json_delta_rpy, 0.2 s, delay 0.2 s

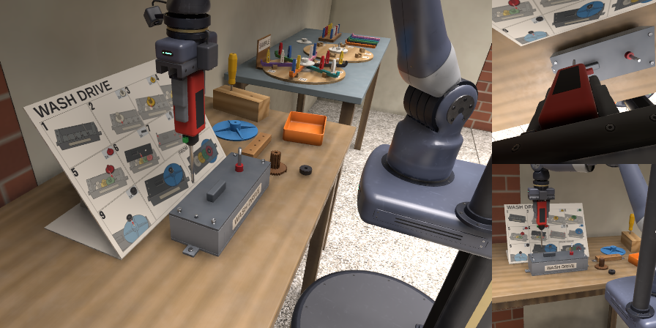R 466 363 255, 2 -1 -100, 1 -100 1, 42. Base. Camera 154 855 493, 33 -79 -51, -91 -41 4

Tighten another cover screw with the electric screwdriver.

{"arm": {"position": {"x": -0.2, "y": 13.8, "z": -0.3}, "grip": 0.29}}
